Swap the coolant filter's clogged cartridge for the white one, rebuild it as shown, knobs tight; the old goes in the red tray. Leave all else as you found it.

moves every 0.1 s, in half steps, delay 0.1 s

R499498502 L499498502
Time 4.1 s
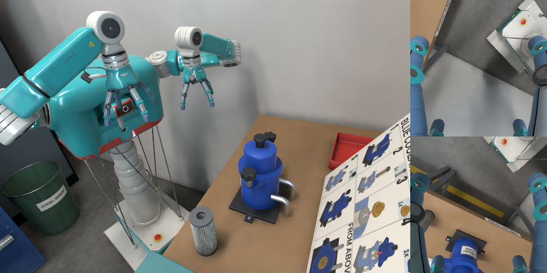C532 R442570399500600500570500571126t500427623i572500623m500572623r428500623e387549366 L483590457501600500430500429126t500573623i573500623m500427623r427500623e518569512

R499492502 L499492502
R497480503e499484502 L497480501e497484501
R497464503e497466503 L497464501e497466503
R497450503e496454505 L497450503e496454505
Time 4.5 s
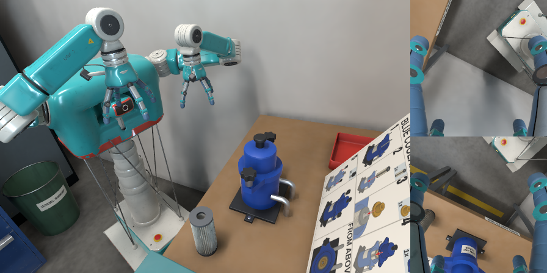C532 R442566399500600500570500571126t500427623i572500623m500572623r428500623e387545366 L483586457501600500430500429126t500573623i573500623m500427623r427500623e518565512

R499444502e497450507 L497444503e495450502
R499442502e499450508 L500444500e496450500
R497450501e498456506 L500452500e497456503
R497458501e497462503 L499458502e497462503
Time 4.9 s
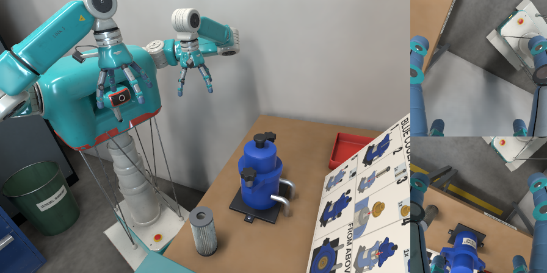C532 R442555400500600500570500571126t500427623i572500623m500572623r428500623e387534368 L483575457500600500430500429126t500573623i573500623m500427623r427500623e517554512

R500460500e497464503 L499460502e497462503
R500462500e499466502 L497462501e497464501
R499460502e497462501 L497458501e497460503
R499462502e497460501 L499460502e498460504
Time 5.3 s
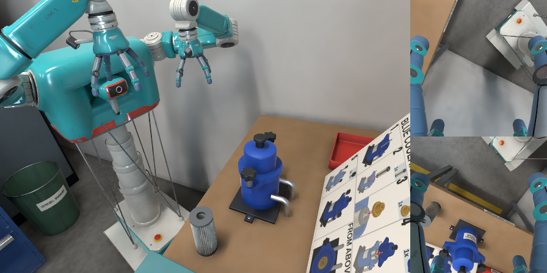C532 R442547399500600500570500571126t500427623i572500623m500572623r428500623e386526368 L482567457500600500429500429126t500573623i573500623m500427623r427500623e516546513

R499474502e496470498 L499474502e499470506
hold
hold
R498498499
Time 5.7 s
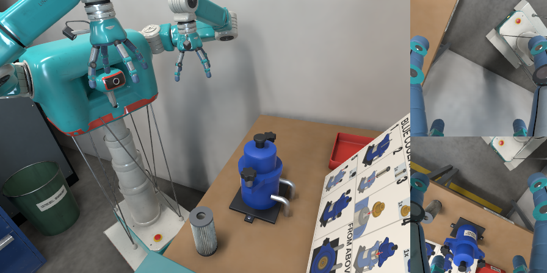C532 R442544399500600500570500571126t500427623i572500623m500572623r428500623e386522368 L483565457500600500429500429126t500573623i573500623m500427623r427500623e516542513

hold
L499494502
B501500501
R499496502 B510500504
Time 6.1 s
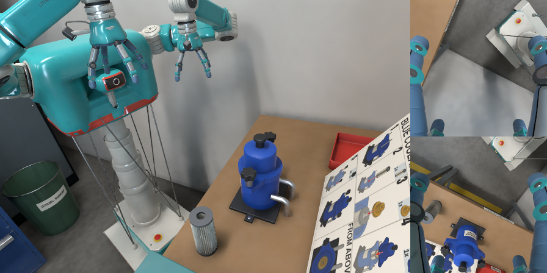C532 R442544399500600500570500571126t500427623i572500623m500572623r428500623e386522368 L483564457500600500430500429126t500573623i573500623m500427623r427500623e516542513

B525500510
B538501517
B548501523
B554501524
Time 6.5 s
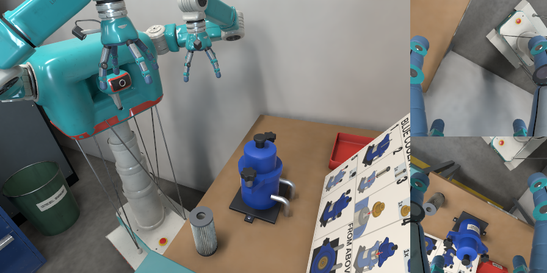C532 R457544391500600500567500574126t500427623i572500623m500572623r428500623e402522358 L495564451500600500433500426126t500573623i573500623m500427623r427500623e526542508

B553502521
B547503515
B535503507
B520504497
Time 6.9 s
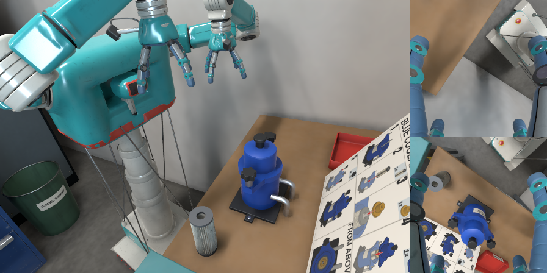C532 R478544382500600500562500579126t500427623i572500623m500572623r428500623e424522345 L511564444500600500438500422126t500573623i573500623m500427623r427500623e537542504

B512504490
B518504486
B531503478
L510504491 B543502466
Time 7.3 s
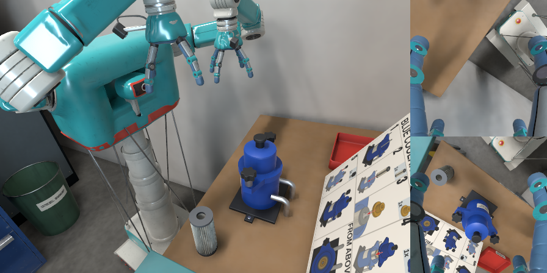C532 R482543378501600499562500578126t500427623i572500623m500572623r428500623e431522340 L517563440501600499438500422126t500573623i573500623m500427623r427500623e545542498

R507502490 B551501457
B553499455
B550498460
B542496471
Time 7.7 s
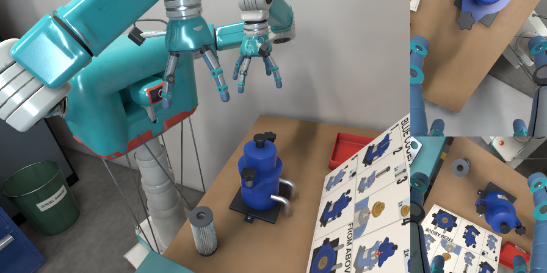C532 R493544357500600500569500572126t500427623i572500623m500572623r428500623e437522325 L533564415500600500430500428126t500573623i573500623m500427623r427500623e566542472

B530496481
L495494507
hold
R495494511
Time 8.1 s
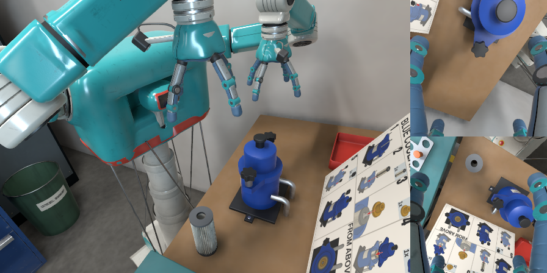C532 R495544350500600500572500570126t500427623i572500623m500572623r428500623e438522320 L537564407500600500428500431126t500573623i573500623m500427623r427500623e572542462

hold
hold
hold
hold
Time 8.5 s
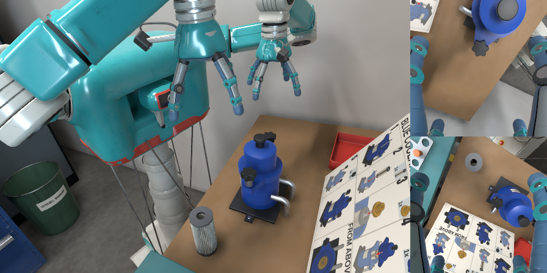C532 R496544350500600500571500570126t500427623i572500623m500572623r428500623e439522320 L538564407500600500428500430126t500573623i573500623m500427623r427500623e572542463

hold
hold
hold
R504492506500524500500t500504500i496500500m500496500r504500500e493478506 L497502501500540500500t500496500i496500500m500504500r504500500e503474512 B500500500
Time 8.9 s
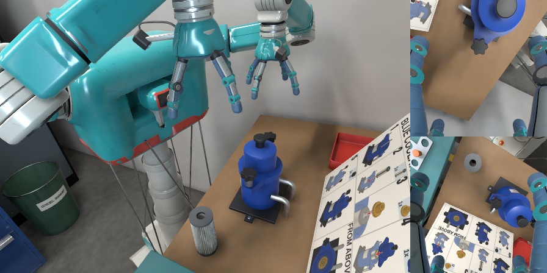C532 R496544350500600500571500570126t500427623i572500623m500572623r428500623e439522321 L538564408500600500428500430126t500573623i573500623m500427623r427500623e572542463

R508494512500550500500t500512500i488500500m500488500r512500500e488454512 L494510499500582500500t500488500i488500500m500512500r512500500e500448526
R514516519498574499500e480440515 L494518499498600499500t500488500i488500500m500512500r512500500e496442529
R520546519500590500500t500510499i490500499m500490499r510500499e486448518 L495528496497602501500t500490500i489500500m500511500r511500500e497470518
R523562518500600500500t500507499i490500499m500490499r510500499e499476513 L496532494499604502500t500493500i489500500m500511500r511500500e501508503
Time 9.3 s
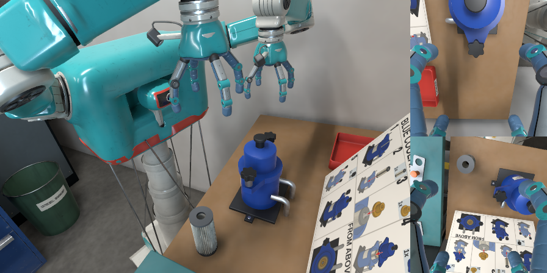C532 R499548354500600500596500527107t500440623i560500623m500560623r440500623e436511324 L536568407500600499401500490107t500560623i560500623m500440623r440500623e571533468

R524566521500604500500t500506500i489500500m500489500r511500500e513500510 L495534496500604500500t500495500i489500500m500511500r511500500e503530493
R523566523500604500500t500505500i488500500m500488500r512500500e519506511 L494532498500604500500t500495500i489500500m500511500r511500500
R523566523501606498500t500506500i487500500m500487500r513500500e523516508 L494532498500606500500t500495500i489500500m500511500r511500500
R523564523501606498500t500507500i488500500m500488500r512500500e525522507 L493532495500606500500t500493500i489500500m500511500r511500500e502514496
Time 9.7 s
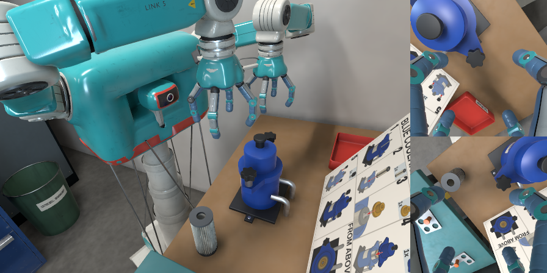C532 R505563358500600500587500451087t500447623i547500623m500547623r453500623e440512326 L536576406500600500422500563088t500554624i548500623m500452623r452500623e572539466

R524566521500606500500t500508500i488500500m500488500r512500500 L493534495500604500500t500492500i488500500m500512500r512500500e501506498
R524566521500606500500t500508500i488500500m500488500r512500500 L494532498500604500500t500491500i488500500m500512500r512500500
R523564523498604499500t500508500i490500500m500490500r510500500 L494532498500604500500t500491500i489500500m500511500r511500500
R519558521498594499500t500511500i495500500m500495500r505500500 L494530498500598500500t500491500i494500500m500506500r506500500
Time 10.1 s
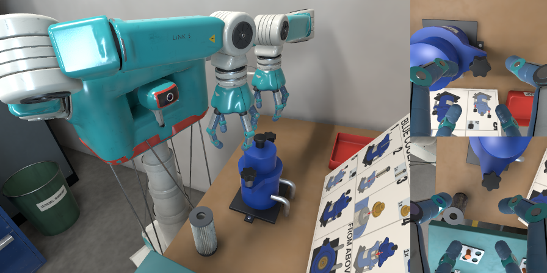C532 R510578362499600500529500404064t500456623i534500623m500534623r466500623e446516329 L535584405500600500487500599065t500544624i535500624m500465624r465500624e572543465

R516548518500582500500t500512500i496500500m500496500r504500500 L494526498500586500500t500488500i495500500m500505500r505500500
R514536513501564498500t500506500i499500500m500499500r501500500 L496514498498552499500t500497499i495500499m500505499r505500499
R509526510501546498500t500505499i489500497m500489497r511500497 L497502501t500491497i484500495m500516495r516500495
R504514506500526500500t500503500i499500500m500499500r501500500 L499498502500502500500t500497499i498500499m500502499r502500499
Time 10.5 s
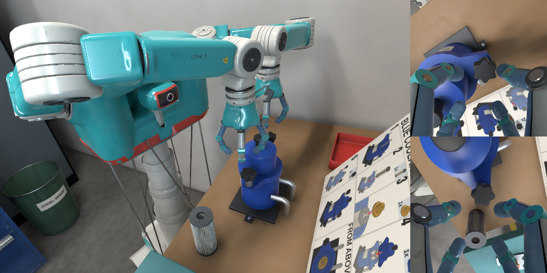C532 R513587365500600500480500402050t500466623i530500623m500530623r470500623e451519332 L534588404500600500528500596049t500535623i527500622m500473622r473500622e572546464

Rt500507498i491500497m500491497r509500497 Lt500490498i490500497m500510497r510500497
R499498502t500515495i483500493m500483493r517500493 Lt500498501i508500502m500492502r492500502
Rt500501501i504500501m500504501r496500501 L497496501t500500501
Li508500502m500492502r492500502
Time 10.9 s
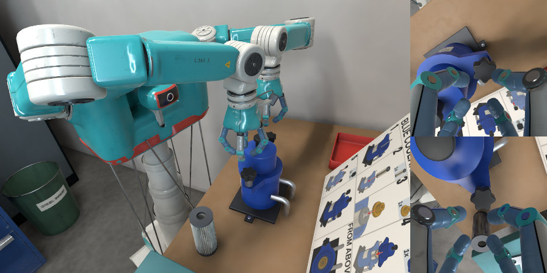C532 R513588365499600500476500403027t500477620i518500619m500518619r482500619e451519332 L534588404500600500528500596042t500529622i526500622m500474622r474500622e572546464

hold
R497494501 L497496501
Re497490503 L497494501
hold
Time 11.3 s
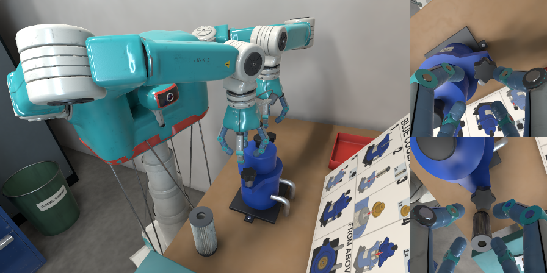C532 R513587365500600500476500403046t500470623i530500623m500530623r470500623e451518333 L534587404500600500528500596047t500530623i530500623m500470623r470500623e572546464

hold
R499496502
hold
R504504502500506500500 L503504503500502500500
R513518501500512500500 L511518505500504500500
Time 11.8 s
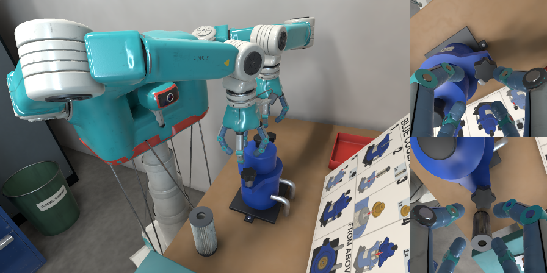C532 R513588366500600500475500403047t500470623i530500623m500530623r470500623e451518333 L534587404500600500528500596047t500530623i530500623m500470623r470500623e572546465

R515534500498518499500 L514534504500506500500
R511548500498518499500 L510546502500506500500
R506550501501514498500 L506548502500506500500
R502544501 L501544503
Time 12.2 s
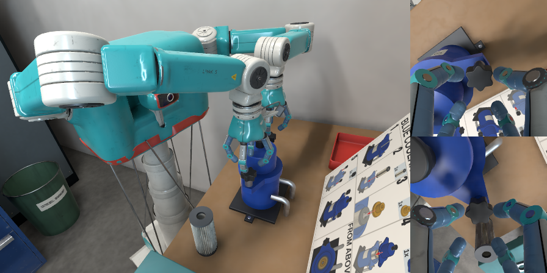C532 R516597365500600500463500407047t500470623i530500623m500530623r470500623e454523334 L537597404500600500532500595047t500530623i530500623m500470623r470500623e573551467

R499534502500502500500 L499534502
R497524501 L497522501
R497514501 L496516500
Lm500495501
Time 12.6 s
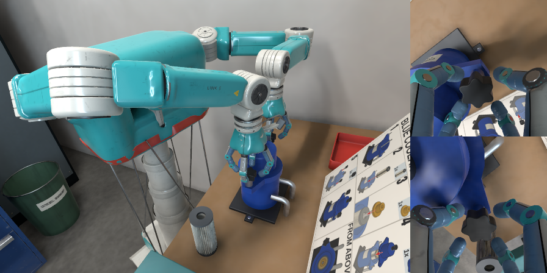C532 R516603365500600500462500407046t500471623i530500623m500530623r470500623e455527334 L537602405500600500532500595042t500530623i530500623m500475622r470500623e573555468

hold
Rt500499500 Lm500492502
Lm500491502
Rt500509500i492500500m500492500r508500500 Lt500492500i492500500m500496501r508500500
Rt500511500i488500500m500488500r512500500 Lt500489500i488500500m500497501r512500500
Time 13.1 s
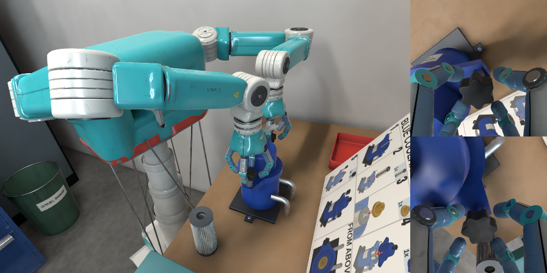C532 R516603365500600500463500407044t500472623i529500623m500529623r471500623e455527334 L537602405500600499532501595042t500529623i529500623m500474622r471500623e573555468

Rt500506500i493500500m500493500r507500500 Lt500491500i491500500m500499500r509500500
Rt500506497i491500496m500490496r509500496 Lt500499498i495500497m500507498r505500497
Rt500514492i481500490m500478489r519500490 L496502498t500492494i484500491m500519492r514500491
Rt500522487i471500482m500468480r528500482 Lt500484489i474500483m500529484r525500484
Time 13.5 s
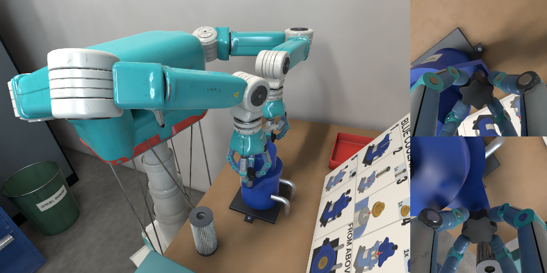C532 R516603365500600500463500407034t500477623i522500622m500525623r478500622e455527334 L537603404500600499532501595034t500524622i524500622m500477622r478500622e573555468

R500496500500474500500t500521488i473500484m500470482r527500484 L496498500501474498500t500482490i473500484
R500496500500426500500e498510495 L496494500501426498500t500483492i474500485r523500487
R498496499501392498500i474500485r526500485 L497492501503392499500t500484492
R498496499501382498500 L498492499502382501500i475500486
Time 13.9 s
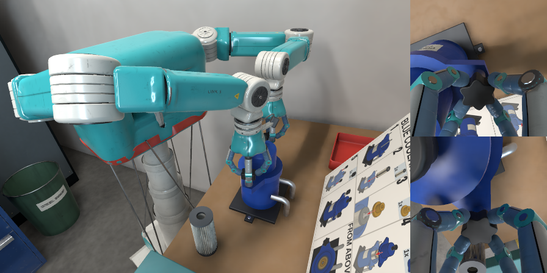C532 R516604365500600500508500400032t500478622i522500622m500524622r478500622e455529333 L537603405500600500487500599032t500523621i523500622m500477621r479500621e573555467

R500496500500380500500e500512496 L498494499500380500500
R500496500500378500500 L498492499500380500500
R500494500500380500500 L498492499500380500500e499496497
R500494500501380498500 L498494499501378498500e501494498
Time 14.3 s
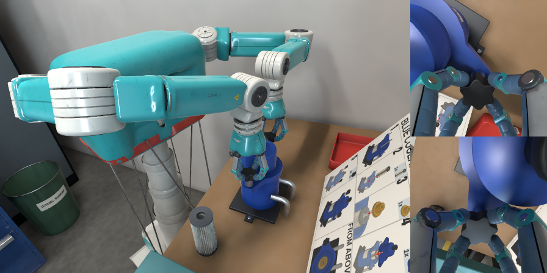C532 R516603365500600500582500443033t500478622i521500622m500524622r478500622e455532331 L537603405499600500415500553032t500523621i522500622m500477621r479500621e573556467

R502496501501380498500 L499494497501380498500
R502496501498378499500 L499494497501380498500
R501494503498378499500e504508502 L499494497500378500500
R501494503500378500500 L501492498500378500500
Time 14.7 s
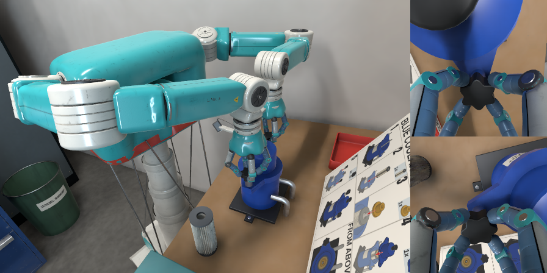C532 R516603365500600500596500528032t500478622i522500622m500524622r478500622e455535330 L537603405500600500405500467032t500523621i523500622m500477621r479500621e573556467

R501496503500380500500 L501492498500380500500
R501494503500380500500e499510497 L500494500500378500500
R501494503501380498500 L500494500500380500500
R501496503500378500500e502508501 L500494500501380498500i475501486m501527485r522501488
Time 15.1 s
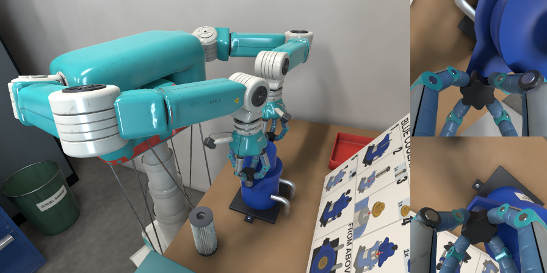C532 R516603365500600500539500592032t500478622i522500622m500524622r478500622e454538329 L537603404500600500466500406032t500523621i523500622m500477621r479500621e572557467

R501494503500378500500 L500492500501378498500
R500494504500378500500e498502499 L502492501498378499500
R500494504501380498500 L502494501498378499500i475501485m501527484r522501487e501492503
R498494504500380500500 L499494502500380500500i475501485m501527484r523501487
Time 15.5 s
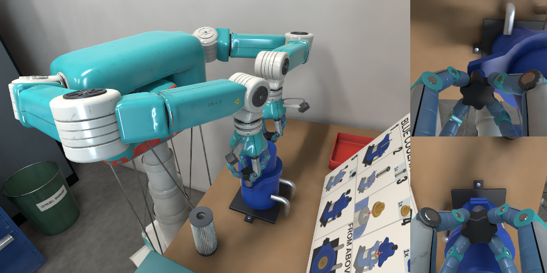C532 R516603365500600500454500589032t500478622i522500622m500524622r478500622e454539329 L537602404500600500551500414032t500523621i523500622m500477621r479500621e572557467

R498494504500378500500 L499494502500378500500i475501485m501527484r522501487
R498494504500378500500e501506498 L499494502500380500500i475501486m501527484r522501488
R498494504501378498500 L499494502501378498500i475501486m501527484r522501488
R498496504500380500500 L499494502503378499500i475502486m501527484r522502488
